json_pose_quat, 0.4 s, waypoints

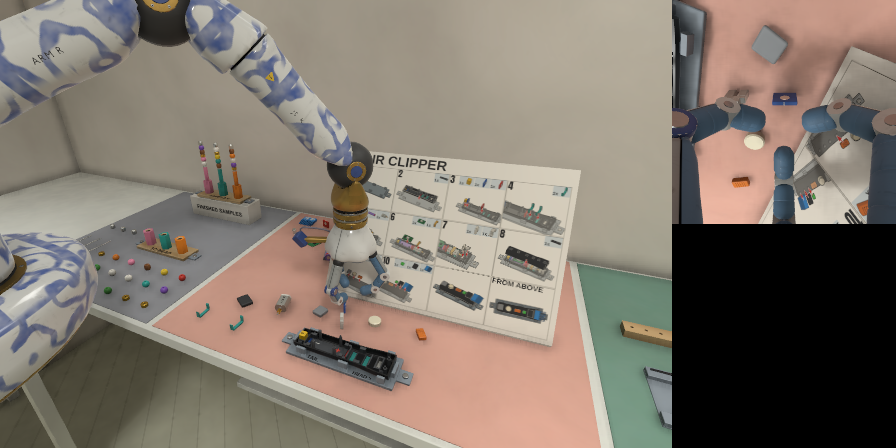R 458 -366 40, 0 0 -100, 99 -16 0, 33, tips 0 -25 133, 21 12 132, -21 12 133. Base. Camera -67 -596 467, 81 40 -44, 43 -90 -2
{"arm": {"position": [0.458, -0.366, 0.040], "rotation": [0.000, 0.763, 0.646, 0.000], "gripper": 0.033, "thumb": [0.000, -0.025, 0.133], "index": [0.021, 0.012, 0.132], "middle": [-0.021, 0.012, 0.133]}, "base": [0.000, 0.000, 0.000]}

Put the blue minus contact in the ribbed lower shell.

{"arm": {"position": [0.459, -0.367, 0.018], "rotation": [0.004, 0.763, 0.646, 0.004], "thumb": [0.000, -0.024, 0.133]}}
